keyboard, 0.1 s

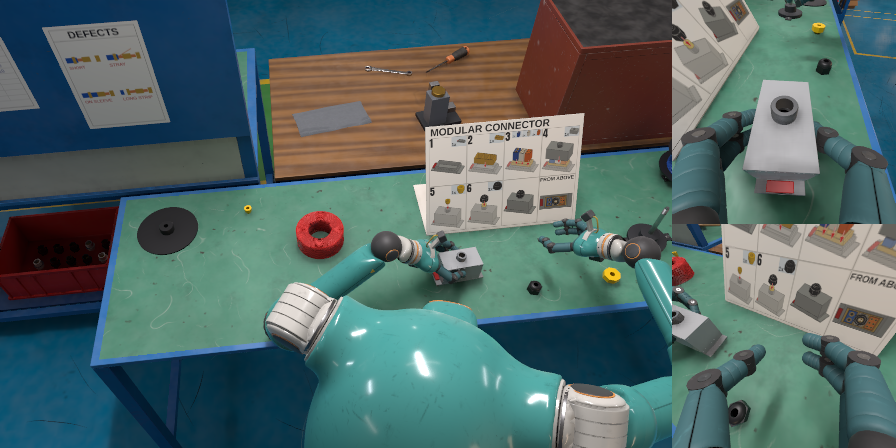R 517 1103 848, -49 57 67, 81 0 59, 40, tips 0 -29 146, 12 28 146, -12 28 146. L 283 1165 806, 80 57 18, 22 0 -98, 49, tips 0 33 144, 12 -34 146, -12 -34 146. Base. Camera 1221, -2 78 63, 100 2 0

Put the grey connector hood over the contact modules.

R> x1 L> f2 x15 thumb 0 4 3 index 0 -4 2 middle 0 -4 2
